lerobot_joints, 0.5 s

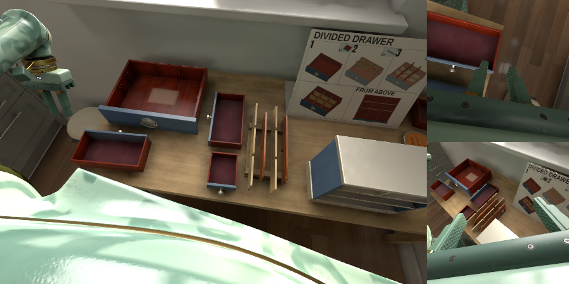R joints 29 66 15 110 -99 101 -62, 432 -344 500, 45 72 -52, 86 -51 4, 110. L joints 25 67 -21 74 131 -146 66, 308 566 174, -45 -11 -88, -24 97 0, 32. Torso joints 373. Base. Head 19 62. Camera 115 21 650, 45 15 -88, 32 -95 0
{"right_j1.pos": 28.9, "right_j2.pos": 66.2, "right_j3.pos": 14.8, "right_j4.pos": 110.0, "right_j5.pos": -98.8, "right_j6.pos": 101.3, "right_j7.pos": -62.3, "right_grip.pos": 100, "left_j1.pos": 24.8, "left_j2.pos": 67.1, "left_j3.pos": -20.9, "left_j4.pos": 73.6, "left_j5.pos": 130.8, "left_j6.pos": -145.9, "left_j7.pos": 65.6, "left_grip.pos": 29, "t1.pos": 372.7, "forward.pos": 0.0, "left.pos": 0.0, "turn_left.pos": 0.0, "pan.pos": 18.7, "tilt.pos": 61.9}

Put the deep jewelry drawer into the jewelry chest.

{"right_j1.pos": 29.0, "right_j2.pos": 66.2, "right_j3.pos": 14.8, "right_j4.pos": 110.0, "right_j5.pos": -98.8, "right_j6.pos": 101.3, "right_j7.pos": -62.3, "right_grip.pos": 100, "left_j1.pos": 24.3, "left_j2.pos": 63.2, "left_j3.pos": -21.0, "left_j4.pos": 69.5, "left_j5.pos": 121.4, "left_j6.pos": -139.7, "left_j7.pos": 57.9, "left_grip.pos": 29, "t1.pos": 372.7, "forward.pos": 0.0, "left.pos": 0.2, "turn_left.pos": 0.0, "pan.pos": 18.7, "tilt.pos": 61.9}
